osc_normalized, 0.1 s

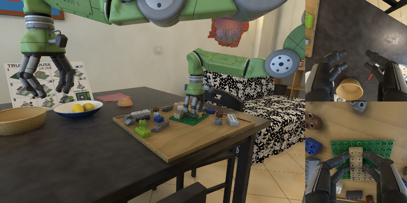R 416 -67 33, 0 0 -100, -27 96 0, 24, tips 19 -20 145, 18 20 145, -18 20 145, -18 -21 145. L 398 510 214, 1 0 -100, -39 92 0, 44, tips 18 30 147, 18 -30 146, -18 -30 146, -18 30 146. Base. Camera -137 541 303, 80 -54 -26, -56 -83 -1

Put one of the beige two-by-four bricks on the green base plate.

[0.003, 0.000, 0.004, 0.000, 0.000, 0.000, 0.85, 0.000, 0.000, 0.000, 0.000, 0.000, 0.000, 0.000, 0.000, 0.000, 0.000, 0.000, 0.000, 0.000, 0.000, 0.000, 0.000, 0.000, 0.000, 0.28, 0.000, 0.000, 0.000, 0.000, 0.000, 0.000, 0.000, 0.000, 0.000, 0.000, 0.000, 0.000, 0.000, 0.000, 0.000]
